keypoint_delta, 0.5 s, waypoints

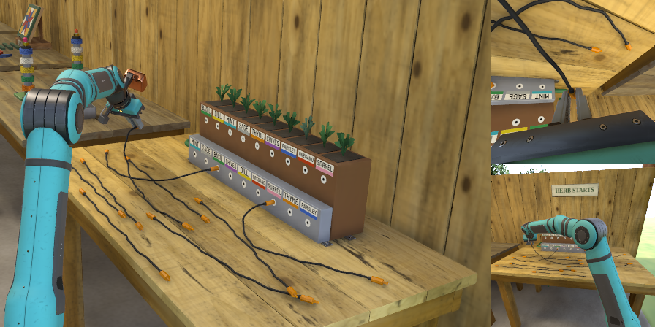R -332 568 2001, 30 75 58, -89 0 46, 12. Base. Camera 1547, 2 32 95, 100 -5 0

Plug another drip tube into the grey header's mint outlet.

R599601555541500448574500452
